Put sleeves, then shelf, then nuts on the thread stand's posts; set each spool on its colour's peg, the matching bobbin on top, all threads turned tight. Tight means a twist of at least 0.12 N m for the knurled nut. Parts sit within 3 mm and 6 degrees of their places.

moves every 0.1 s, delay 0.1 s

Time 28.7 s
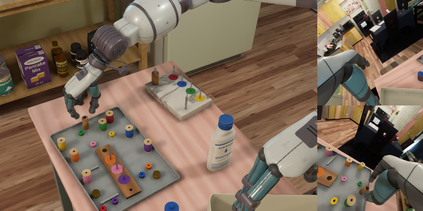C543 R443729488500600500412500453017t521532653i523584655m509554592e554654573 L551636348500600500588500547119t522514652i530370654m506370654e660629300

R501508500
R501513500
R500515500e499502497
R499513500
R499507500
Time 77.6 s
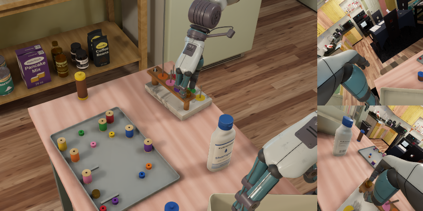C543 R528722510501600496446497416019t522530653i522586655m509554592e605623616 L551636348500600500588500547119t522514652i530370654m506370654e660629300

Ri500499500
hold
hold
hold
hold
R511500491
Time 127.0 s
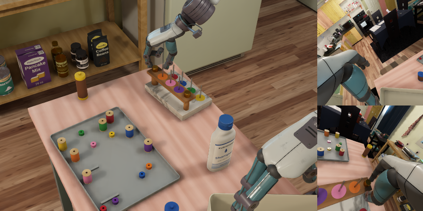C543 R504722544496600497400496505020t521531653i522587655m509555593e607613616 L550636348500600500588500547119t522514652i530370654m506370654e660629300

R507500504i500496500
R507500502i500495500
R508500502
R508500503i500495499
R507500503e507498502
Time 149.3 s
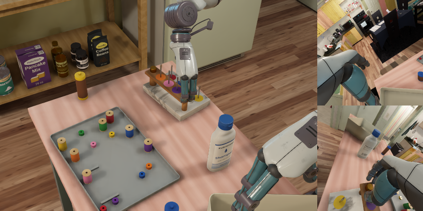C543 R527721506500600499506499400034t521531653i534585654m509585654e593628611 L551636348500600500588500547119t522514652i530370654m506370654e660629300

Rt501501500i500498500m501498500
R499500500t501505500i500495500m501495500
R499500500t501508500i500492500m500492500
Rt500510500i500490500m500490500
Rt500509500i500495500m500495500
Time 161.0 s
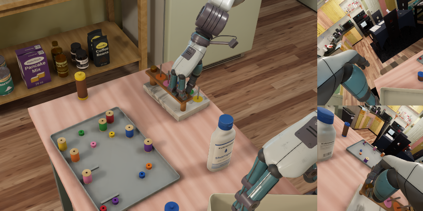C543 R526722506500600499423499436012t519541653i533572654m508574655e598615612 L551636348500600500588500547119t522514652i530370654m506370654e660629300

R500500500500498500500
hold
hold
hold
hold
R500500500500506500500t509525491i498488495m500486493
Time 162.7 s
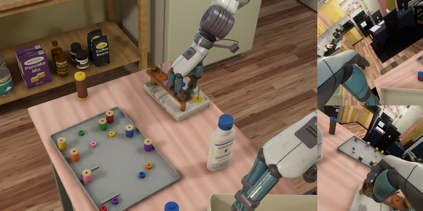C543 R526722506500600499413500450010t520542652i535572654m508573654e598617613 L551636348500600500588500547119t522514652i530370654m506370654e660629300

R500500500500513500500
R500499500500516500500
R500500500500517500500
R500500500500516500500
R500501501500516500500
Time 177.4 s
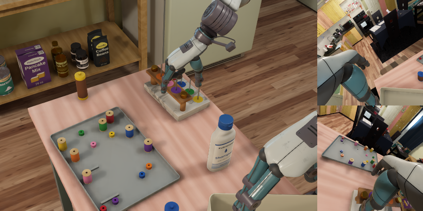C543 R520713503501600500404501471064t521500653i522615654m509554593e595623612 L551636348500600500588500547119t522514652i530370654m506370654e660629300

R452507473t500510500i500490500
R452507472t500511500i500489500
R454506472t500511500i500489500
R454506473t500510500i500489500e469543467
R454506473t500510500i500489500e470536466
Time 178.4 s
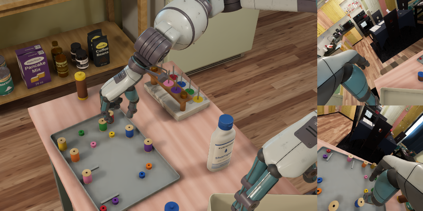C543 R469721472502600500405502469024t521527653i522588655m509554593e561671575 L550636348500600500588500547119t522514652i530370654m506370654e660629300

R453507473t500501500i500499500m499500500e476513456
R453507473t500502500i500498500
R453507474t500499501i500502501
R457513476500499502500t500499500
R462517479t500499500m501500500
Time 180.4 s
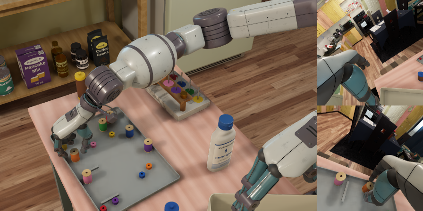C543 R439739454500600501405500468021t521529653i523587655m509554593e548681542 L551636348500600500588500547119t522514652i530370654m506370654e660628300

hold
hold
hold
Rt500504500i500495500
Rt500507500i500492500
Rt500510500
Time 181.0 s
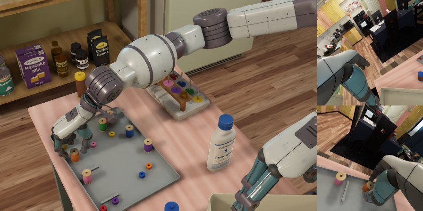C543 R440739454500600501405500468018t521531653i523585655m509554593e548682542 L551636348500600500588500547119t522514652i530370654m506370654e660629300

Rt500504500i501493500
Rt500504500
Rt500502499i501495499
Rt501507498i501492498m500500497
Rt501510497i501489497m500499496
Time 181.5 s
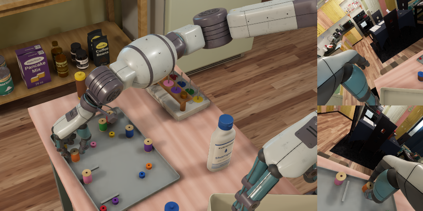C543 R440739454500600501405500468010t521536653i523578655m509554593e548682542 L551636348500600500588500547119t522514652i530370654m506370654e660629300

R500498500i501490497m500499496
R500495500t501512497i502488497m500500496
R500485500m500500496
R500472500i502489497m500500496
R501459502
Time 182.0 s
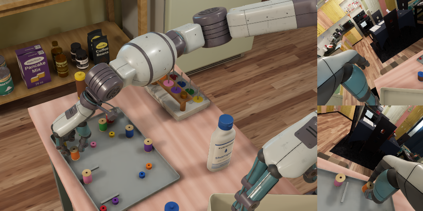C543 R439734454500600501405500468008t521537653i524578655m509554586e547681543 L550636348500600500588500547119t522514652i530370654m506370654e660629300

R504452506m500500496
R511452513e500480520
R520459523t501511498m500500496
R527470532
R532482538m500501498
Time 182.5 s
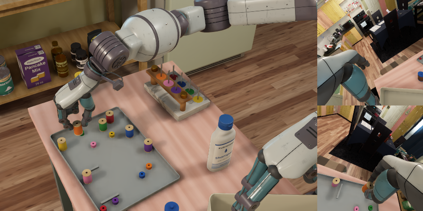C543 R445712461499600501405500468009t521537653i524578655m509554581e548672552 L550636348500600500588500547119t522514652i530370654m506370654e660629300

R535490541
R536493541m500502499
R536495541e528479549
R536494541e530474548
R536494542e532471547
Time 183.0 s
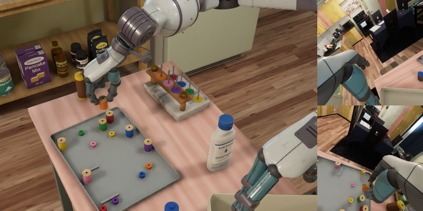C543 R465706484499600501405500468010t521537654i524578655m509556579e563662582 L550636348500600500588500547119t522514652i530370654m506370654e660629300

R536494542e534467544
R536495542
R536493541
R537495541t502512497
R536494541
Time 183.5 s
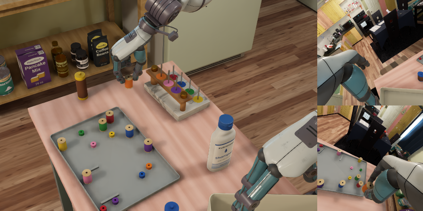C543 R483703506500600501405500468010t521537653i524578655m509556579e582641604 L551637348500600500588500547119t522514652i530370654m506370654e660629300

R535493541
R536494542
R536494541
R534493540e544447512
R527498532
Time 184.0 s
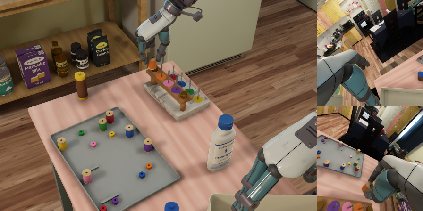C543 R501700528500600501405500469009t522537653i524578655m509556579e604611614 L551636348500600500588500547119t522514652i530370654m506370654e660629300

R516506520
R507510509
hold
hold
hold
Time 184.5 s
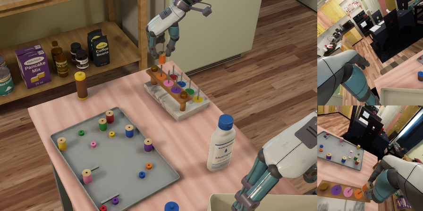C543 R506702533500600501405501469009t522537653i524578655m509556579e610605615 L550637348500600500588500547119t522514652i530370654m506370654e660629300

hold
hold
R500502500
R499505501
R499508501
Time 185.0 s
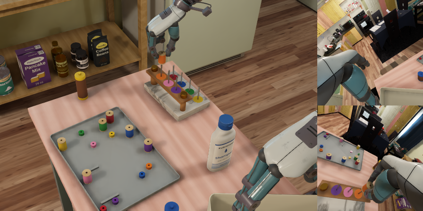C543 R506703533501600501405501469009t522537653i524578655m509556579e609606615 L551636348500600500588500547119t522514652i530370654m506370654e660629300

R500510500
R501517500
R501523500
R500527500
R499525500
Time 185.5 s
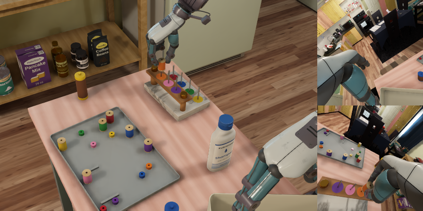C543 R506712533501600501405501469009t522537653i524578655m509556579e606609615 L551636348500600500588500547119t522514652i530370654m506370654e660629300

R500519500
R500510500
R501504500
hold
hold
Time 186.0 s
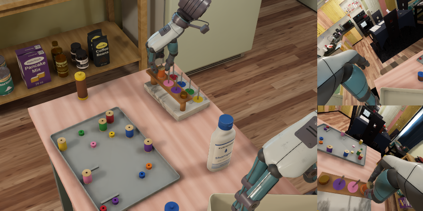C543 R506718533501600501405501469009t522537653i524578655m509556579e604612615 L551636348500600500588500547119t522514652i530370654m506370654e660629300

hold
Rt502508498i501492498
Rt500503499i500497499
Rt500499500i500501500
hold
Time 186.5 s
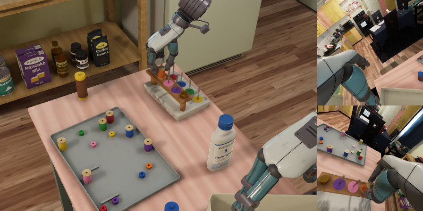C543 R506718533501600501405501469012t522535654i524579655m509556579e604612615 L551636348500600500588500547119t522514652i530370654m506370654e660629300

Rt500499500i500501500
Rt500499500
Rt500497500i500503500
Rt500494500i499507500m500499504
Rt500494500i499507500m500500507
Rm500500507
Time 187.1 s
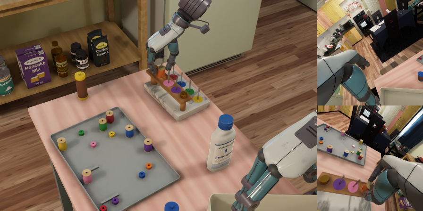C543 R506718533501600501405501469020t522530654i523586655m509555583e604612615 L551636348500600500588500547119t522514652i530370654m506370654e660629300

Rt500499500m499500507
Rm499499506
Rm500500503
Rm500500503
R500499500
R500493500
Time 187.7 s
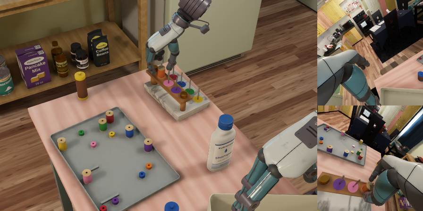C543 R506718533501600501405501469022t522529654i523588655m509555591e605612615 L551636348500600500588500547119t522514652i530370654m506370654e660629300

R499484499i500499499m500500501
R498470495
R495463489
R487474475m500500501
R478493462
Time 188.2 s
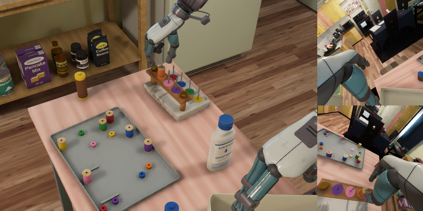C543 R505707531500600501405500469021t522529654i523587655m509555592e606609615 L551636348500600500588500547119t522514652i530370654m506370654e660629300

R473508455
R471513453
R473513454499501500500
R475512454
R476512454500500501500
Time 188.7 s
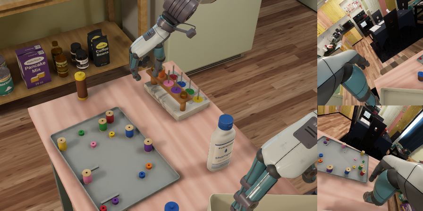C543 R491709507502600500405502469021t522529654i523587654m509555593e584640605 L550637348501600500588500547119t522514652i530370654m506370654e660629300

R475513454e464549466
R473514454e465543463
R473513454
R474515454
R474512455
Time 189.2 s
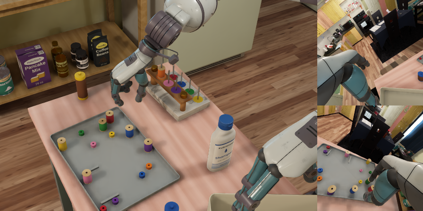C543 R478716482502600500405502469021t522529654i523587654m509555593e566663585 L550637348501600500588500547119t522514652i530370654m506370654e660629300

R475513455
R475513455
R474514454e476520453
R473513454
R474514455
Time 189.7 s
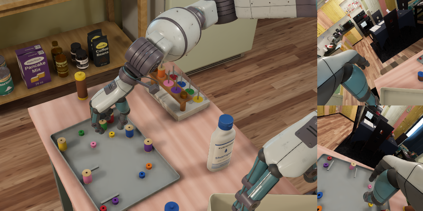C543 R466721461502600500405502468021t522529654i523587654m509555593e555674565 L551636348500600500588500547119t522514652i530370654m506370654e660629300

R475514455
R475513456
R477513460
R484514473
R492515487e497503486
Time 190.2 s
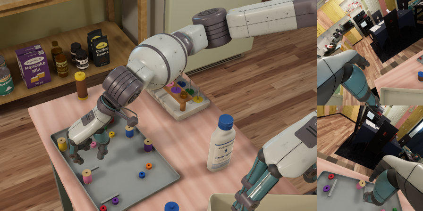C543 R453729435502600501405502468021t522529654i523587654m509555593e546682536 L551636348500600500588500547119t522514652i530370654m506370654e660629300

R497510498
hold
hold
hold
R500504499
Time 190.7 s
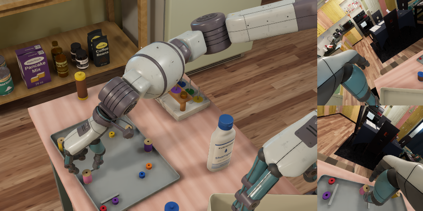C543 R452732434501600500405501469021t522529654i523587654m509555593e546682535 L551636349500600500588500547119t522514652i530370654m506370654e660629300

R500509500
R500513500
R500515501
R500512501
R500508500
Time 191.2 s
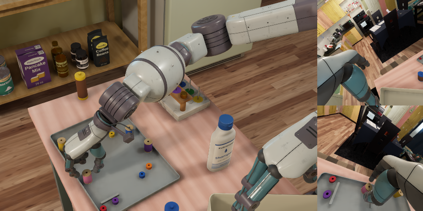C543 R452737434501600500405501469021t522529654i523587654m509555593e547684535 L551636348500600500588500547119t522514652i530370654m506370654e660629300

R500503499
hold
hold
hold
Rt500504499i500498500
Rt500508500i500494501
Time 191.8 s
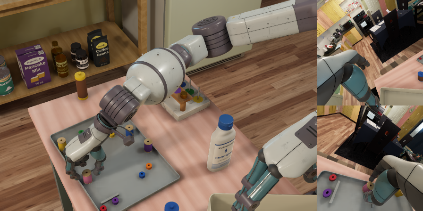C543 R452739434500600500405501469021t522529654i523587654m509555593e547685535 L551636348500600500588500547119t522514652i530370654m506370654e660629300

Rt500511500i501491501
Rt500501500i500499500
Rt500505499i501494498m500500498
Rt500509497i501491497m500499496
Rt501511497i502489497
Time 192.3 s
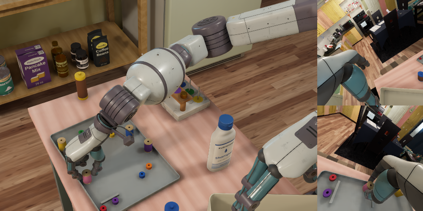C543 R452739434500600500405501469010t521537653i523580654m509555591e547685535 L551636348500600500588500547119t522514652i530370654m506370654e660629300

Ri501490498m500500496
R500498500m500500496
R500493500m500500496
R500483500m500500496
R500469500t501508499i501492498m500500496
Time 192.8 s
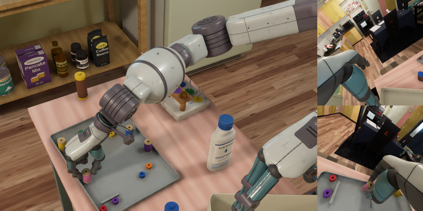C543 R452737434500600500405501468008t521538653i523579655m509554586e547684535 L550636348500600500588500547119t522514652i530370654m506370654e660629300

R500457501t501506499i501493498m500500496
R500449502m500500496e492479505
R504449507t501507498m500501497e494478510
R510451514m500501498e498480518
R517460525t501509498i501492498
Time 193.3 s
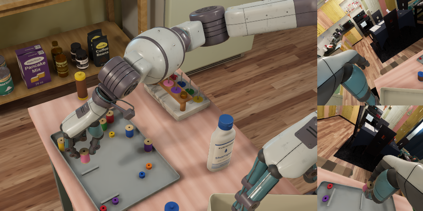C543 R454711436500600500405500468009t521537653i523579655m509555579e544674540 L550636348500600500588500547119t522514652i530370654m506370654e660629300

R523472535i501491498m500501499
R528485542t502510498
R530493544
R531497545499500499500e523488552
R531498545e526484552
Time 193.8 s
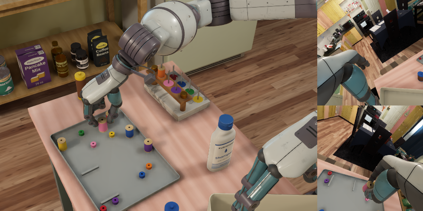C543 R466703455500600500405500468009t521538653i523579655m509556578e550671558 L551636348500600500588500547119t522514652i530370654m506370654e660629300

R531498545e528482550
R531497545e529479547
R532499545e531475547
R531498545e533469546
R531498545
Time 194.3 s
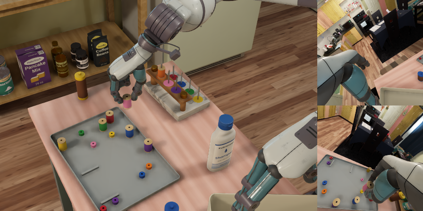C543 R482701478500600500405499469009t522538653i523579655m509556578e564660584 L551637348500600500588500547119t522514652i530370654m506370654e660629300

R531498545
R531498545500500499500
R531497545
R531498544
R531498544
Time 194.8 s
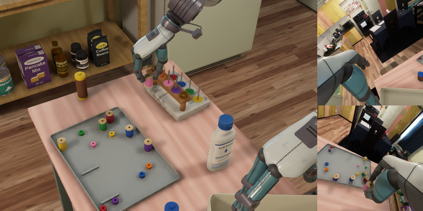C543 R499700504500600500405500469009t522538653i523579655m509556578e589631609 L551636348500600500588500547119t522514652i530370654m506370654e660629300

R531498544
R530497543e545445514
R524501534
R513507521
R505512510
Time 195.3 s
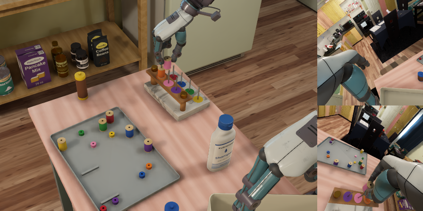C543 R512701523500600499405500469009t522538653i523579655m509556578e608608615 L551636348500600500588500547119t522514652i530370654m506370654e660628300

R500507503
hold
hold
hold
hold
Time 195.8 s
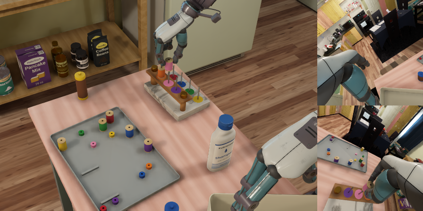C543 R513702524501600499405500469009t522538653i523579655m509556578e608607615 L551636348500600500588500547119t522514652i530370654m506370654e660628300

R500502501
R500504501
R500507501
R501509500
R501516500
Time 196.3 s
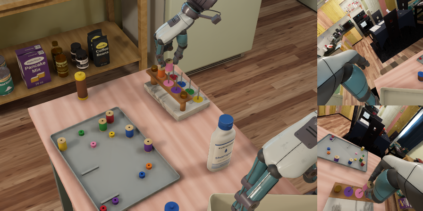C543 R513704524501600499405500469009t522538653i523579655m509556578e608608615 L550636348500600500588500547119t522514652i530370654m506370654e660628300

R500523500
R500527500499500500500
R500526500
R500519500
R500512500
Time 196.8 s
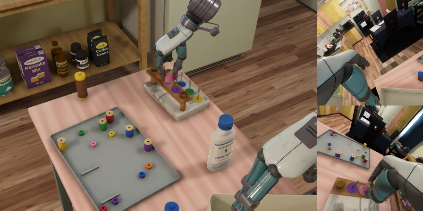C543 R513717524501600499405500469009t522538653i523579655m509556578e604613615 L550636348500600500588500547119t522514652i530370654m506370654e660629300

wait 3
R500500500
Rt501507498i501492498
Rt500502499i500497499
Rt500499500i500501500
hold
